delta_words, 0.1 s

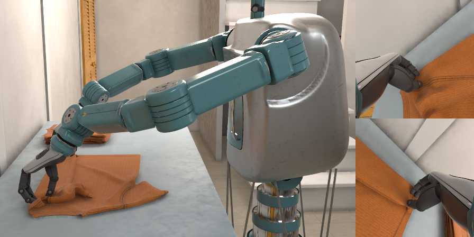R -365 449 1467, 2 100 0, -100 2 -8, 18, tips 15 31 124, 21 63 125, 4 64 125. L -341 450 1089, 0 100 0, 97 0 25, 15, tips 15 -33 124, 21 -63 125, 4 -63 125. Base. Camera 1247, 0 22 98, 100 -1 0

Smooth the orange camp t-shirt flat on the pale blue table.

R right 4 down 2 away 1 tipaway 0 open 14t500492501i500506500m500505501 L right 3 down 1 tipaway 0 open 12t500507500i500495500m500495500
